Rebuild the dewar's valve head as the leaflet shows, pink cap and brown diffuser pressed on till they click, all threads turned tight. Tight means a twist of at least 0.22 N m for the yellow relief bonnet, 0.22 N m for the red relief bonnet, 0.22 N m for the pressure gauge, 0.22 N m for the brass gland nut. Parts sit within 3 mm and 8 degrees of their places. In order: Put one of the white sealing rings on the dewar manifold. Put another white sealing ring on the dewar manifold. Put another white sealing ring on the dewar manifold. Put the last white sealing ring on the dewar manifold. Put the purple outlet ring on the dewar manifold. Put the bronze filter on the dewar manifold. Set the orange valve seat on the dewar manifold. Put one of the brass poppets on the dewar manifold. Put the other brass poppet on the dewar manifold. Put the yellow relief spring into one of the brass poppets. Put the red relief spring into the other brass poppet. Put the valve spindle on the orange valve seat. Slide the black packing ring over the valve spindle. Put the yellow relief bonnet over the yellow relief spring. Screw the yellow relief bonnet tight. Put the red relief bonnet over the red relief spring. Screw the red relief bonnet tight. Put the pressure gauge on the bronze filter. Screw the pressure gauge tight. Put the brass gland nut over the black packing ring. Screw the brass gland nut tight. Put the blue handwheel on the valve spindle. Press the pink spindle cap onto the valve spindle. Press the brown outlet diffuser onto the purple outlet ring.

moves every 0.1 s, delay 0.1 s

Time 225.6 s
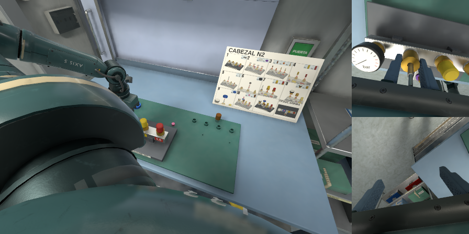C546 R595562245500600500432500574110e613519174 L450614356500600500588500452033e402517318 E547546

L501501500499557500500
L501501500499557500500
L501501500499557500500
L501501500499556500500
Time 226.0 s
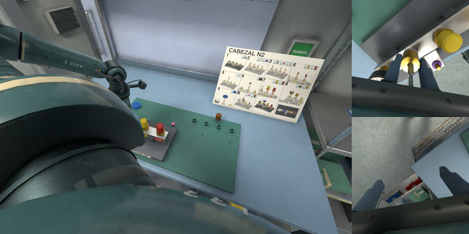C546 R595562245500600500432500574110e613519174 L450614356500600501525501403033e401518318 E547546

L501501500499557500500
L501501500498557500500
L501501500498557500500e498505500
L501501500498557500500
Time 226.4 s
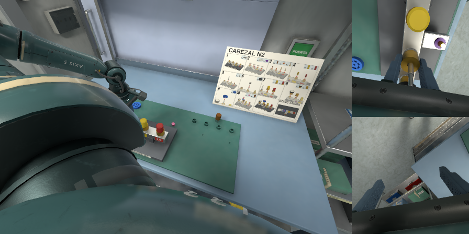C546 R595562245500600500432500574110e613519174 L450615356500600501447501415033e402517318 E547546

L501501500499557500500
L500501500499557501500
L500501500499557501500
L500501500499557501500
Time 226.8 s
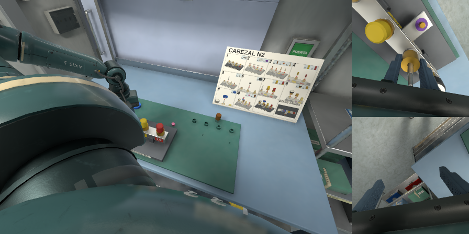C546 R595562245500600500432500574110e613519174 L450615356501600501402501481033e401518317 E547546

L500501500499556501500
L500502500499549501510e499505501
L500502500499510501509
L500501500500466501500
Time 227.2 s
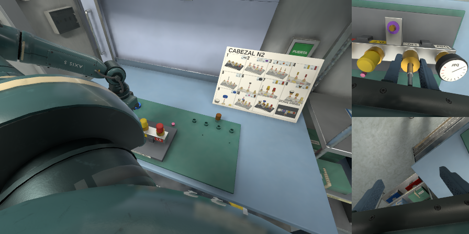C546 R595562245500600500432500574110e613519174 L450615356501600500417500556034e401518317 E547546

L500500500501443501500
L500500499501438500500
L500500500501438500500
L500500500501438500500
